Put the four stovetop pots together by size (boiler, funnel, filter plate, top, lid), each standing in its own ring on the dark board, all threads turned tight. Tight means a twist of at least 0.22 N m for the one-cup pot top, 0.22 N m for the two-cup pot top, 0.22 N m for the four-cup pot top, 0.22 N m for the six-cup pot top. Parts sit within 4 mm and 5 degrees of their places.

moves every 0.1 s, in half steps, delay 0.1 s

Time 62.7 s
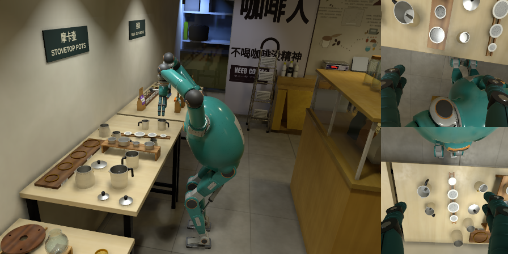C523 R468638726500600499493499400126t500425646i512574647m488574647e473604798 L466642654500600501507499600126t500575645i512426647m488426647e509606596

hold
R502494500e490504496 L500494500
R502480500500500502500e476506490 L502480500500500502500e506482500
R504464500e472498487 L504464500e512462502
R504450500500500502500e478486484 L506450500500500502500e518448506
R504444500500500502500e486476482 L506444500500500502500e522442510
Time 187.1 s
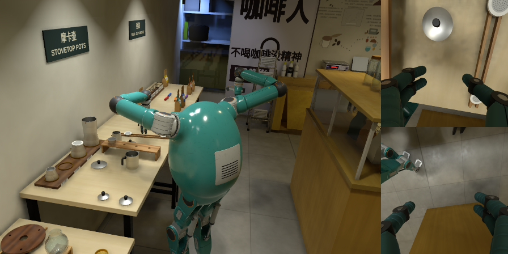C523 R586655724500600500527500596100t500440645i512558646m488558647e638608671 L438695695499600498503503600060t500539646i512462647m488462647e410630627

L576536570502504499500
L573538569502504499500
L572536568
L568534566501502502500
L550526550
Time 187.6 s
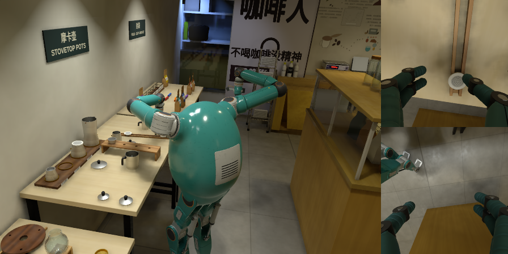C523 R586655724500600500527500596100t500440645i512558646m488558647e638608671 L458705713500600497506503600060t500539646i512462647m488462647e431636645

L531516529
L512506511
hold
hold
hold
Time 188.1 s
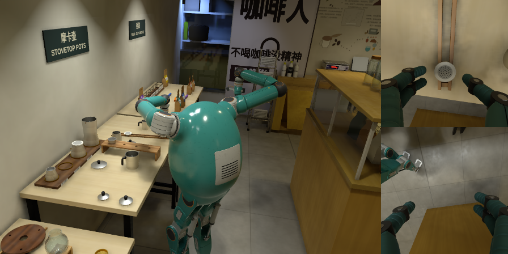C523 R586655724500600500527500596100t500440645i512558646m488558647e638608671 L462707717499600498506502600060t500539646i512462647m488462647e437638648

L500508500t500495500i500505500m500505500
L503516500502500499500
L503524500t500495500i500505500m500505500
L502526499t500495500i500505500m500505500
L500524500t500495500i500505500m500505500
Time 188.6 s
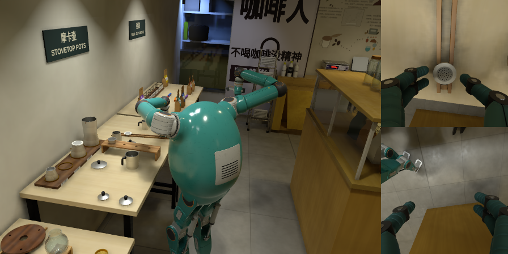C523 R586655724500600500527500596100t500440645i512558646m488558647e638608671 L462711717500600498506502600050t500534646i512467647m488467647e437640648

L500516500t500495500i500505500m500505500
L500508500t500494500i500505500m500505500
Lt500494500i500505500m500506500
Lt500494500i500505500m500505500
Lt500498499i500501499m500502499
Lt500494498i500504499m500504499
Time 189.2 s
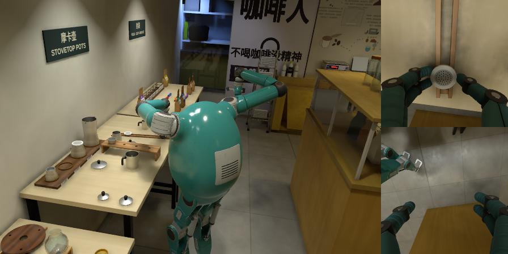C523 R586655724500600500527500596100t500440645i512558646m488558647e638608671 L462714717500600498506502600038t500528646i512472647m488472647e438642648

Lt500491497i500506498m500506498
L499498498t500490497i500507498m500507498
L497486497i500508498
L494472492
L479464468i500507499
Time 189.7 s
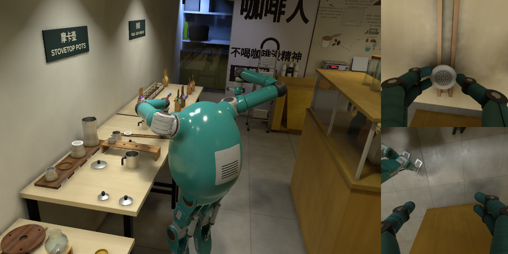C523 R586655724500600500527500596100t500440645i512558646m488558647e638608671 L462710716500600499506501600037t500527645i512472646m488473646e436640648

L462462440499500498500
L447464422
L441468414499498498500
L443470413
L443470413499498498500
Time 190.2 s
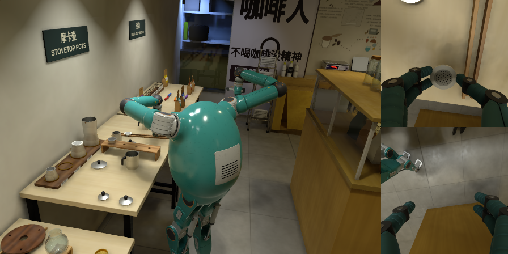C523 R586655724500600500527500596100t500440645i512558646m488558647e638608671 L448701696500600499505501600037t500527645i512472647m488473646e413633631

L443470413497498500500
L443470413497498500500
L444470414497496500500
L441472414e456472410
L440474415500498500500e462472405
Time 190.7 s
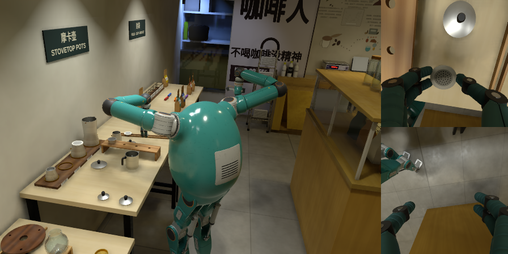C523 R586655724500600500527500596100t500440645i512558646m488558647e638608671 L433693673500600498503502600037t500527645i512472647m488473646e398626608

L438476416499498498500e468476403
L435480416499496498500
L434484417
L432486419498498501500
L431488420498496501500
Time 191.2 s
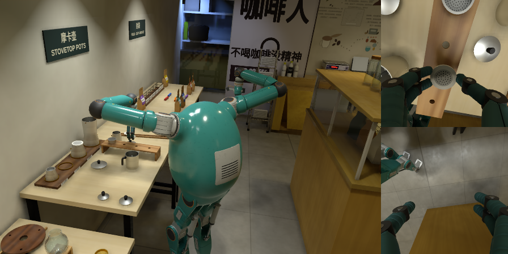C523 R586655724500600500527500596100t500440645i512558646m488558647e638608671 L415688650500600499500501600037t500527645i512472647m488473646e392621580

L431492420499496498500
L429494421
L426496421500498500500
L426496421498496501500
L427498422
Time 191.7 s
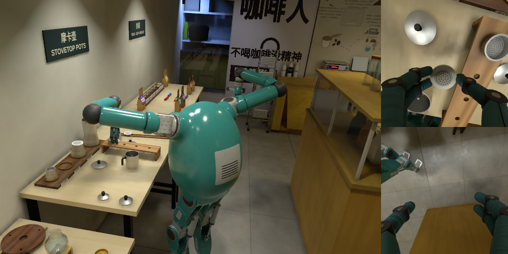C523 R586655724500600500527500596100t500440645i512558646m488558647e638608671 L395686629500600498497502600037t500527645i512472647m488473646e395618555

L426500424500498500500
L423502423500496500500
L421502425
L423504426
L423504426498496501500
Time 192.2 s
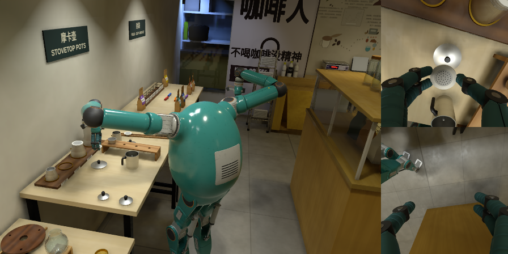C523 R586655724500600500527500596100t500440645i512558646m488558647e638608671 L374686608501600498495502600037t500527645i512472647m488473646e402615540

L423506426
L421506427500496500500
L421508427
L421510427500498500500
L420510429
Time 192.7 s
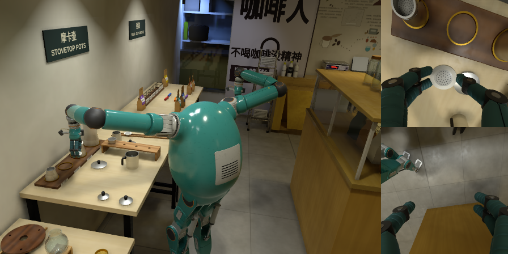C523 R586655724500600500527500596100t500440645i512558646m488558647e638608671 L353688588501600498492502600037t500527645i512472647m488473646e404615536

L420510429498498501500
L422510432e488512517
L430510438e485512523
L448504457
L472506474
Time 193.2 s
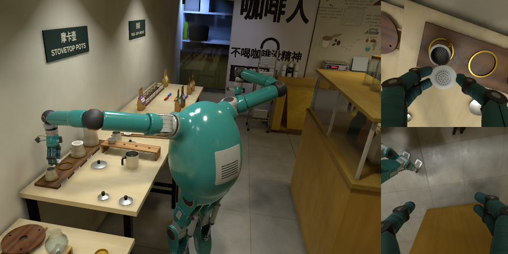C523 R586655724501600500527500596100t500440645i512558646m488558647e638608671 L334691571501600498491502600037t500527645i512472647m488473646e400618541

L486498488
L496500495
hold
hold
L490520503501500504500
L480540503501500507500
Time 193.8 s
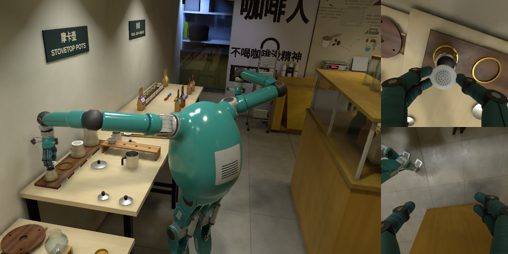C523 R586655724500600500527500596100t500440645i512558646m488558647e638608671 L332691570500600498491502600037t500527645i512472647m488473646e400619542

L486540501
L496528501
L498512501
L500504500
hold
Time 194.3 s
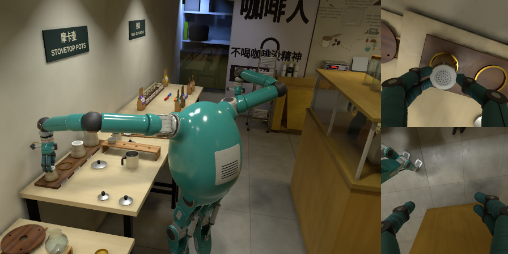C523 R586655724500600500527500596100t500440645i512558646m488558647e638608671 L330699570497600498491502600037t500527645i512472647m488473646e399622544

hold
Lt500496499i500504499m500503499
L501500502500498500500t500501500i500501500m500501500
Lt500502500i500498500m500499500
Lt500503500i500497500m500497500
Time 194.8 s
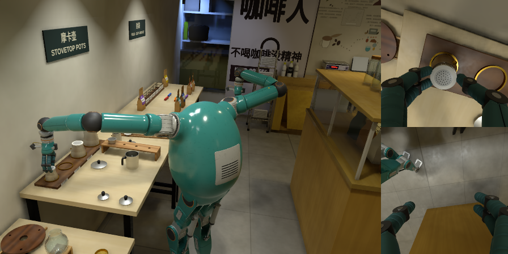C523 R586655724500600500527500596100t500440645i512558646m488558647e638608671 L330699570497600498490502600039t500529646i512472647m488472646e399622543

L500496500t500503500i500495500m500496500
L500488500t500507500i500493500m500493500
L499484498t500506500i500495500m500495500
L499484498i500497500
hold
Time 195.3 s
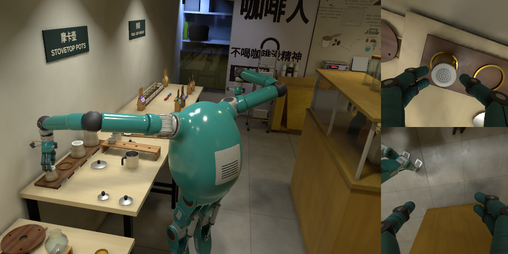C523 R586655724500600500527500596100t500440645i512558646m488558647e638608671 L330696570497600498490502600052t500535645i512465647m488466646e399621543

hold
L500500500
hold
L503498503500502500500t500504500i500496500m500495500
L517484512502510499500t500513500i500487500m500487500
L537470524502522499500t500520500i500480500m500480500
L561472538500546497500
